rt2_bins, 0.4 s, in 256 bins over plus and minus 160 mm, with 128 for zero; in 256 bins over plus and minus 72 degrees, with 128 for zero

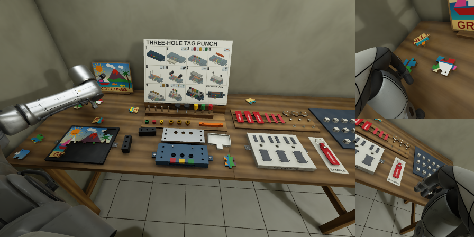R 479 -427 1049, 0 0 -100, 99 14 0, 104, tips 9 -10 133, 25 112 135, 7 113 135, -11 113 131. L 498 745 884, 7 -2 -100, -6 -100 2, 30, tips 14 -18 123, 16 -83 123, 7 -47 80, -11 -43 71. Base. Head 28 42. Camera 127 40 1384, 66 35 -67, 47 -89 0

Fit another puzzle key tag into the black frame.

0 128 128 128 128 128 128 0 128 128 128 128 128 128 128 128 128 128 128 128 165 141 127 129 133 177 180 128 128 128 128 128 128 128 128 128 128 128 128 128 128 128 128 128
